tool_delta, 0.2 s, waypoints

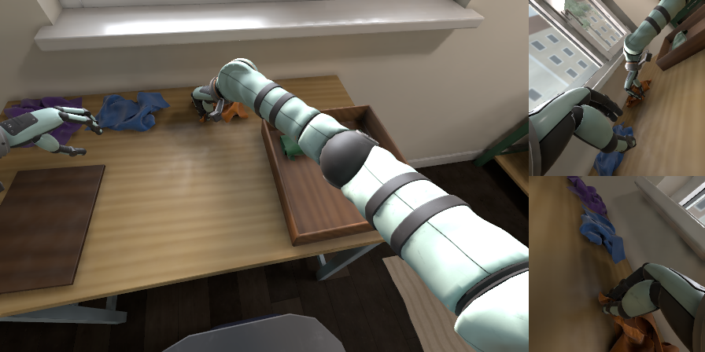R -145 469 501, -12 99 10, -81 -16 56, 0, tips 13 29 106, 20 41 105, 2 41 107. L -323 359 303, 24 91 34, -52 42 -75, 36, tips 13 -15 105, 18 -64 106, 4 -63 105. Base. Camera 490, 4 84 54, 100 -5 0

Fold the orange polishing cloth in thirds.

R502500490497501500500t501519494i497491496m502493496 L500500500500500500499t500500500i500500500m500500500 B500500500
